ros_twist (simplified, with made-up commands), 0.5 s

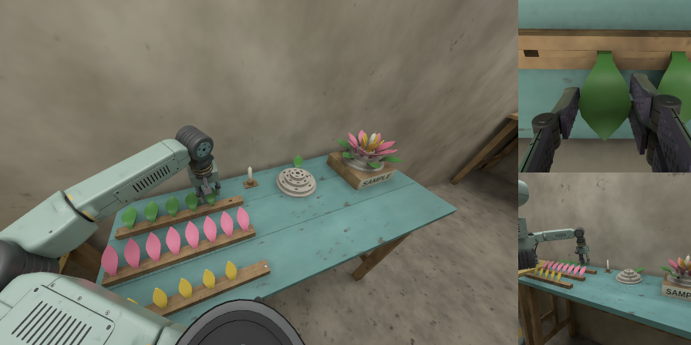R 695 52 882, 21 2 -98, -12 99 0, 44. Base. Camera 238 -20 1350, 73 -18 -65, -24 -97 0

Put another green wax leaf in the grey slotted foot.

twist: {linear: {x: 0.016, y: -0.044, z: 0.146}, angular: {x: 0.00, y: 0.00, z: 0.07}}
gripper: {position: 0.042}
cmd_vel: {linear: {x: 0.000, y: 0.000}, angular: {z: 0.000}}
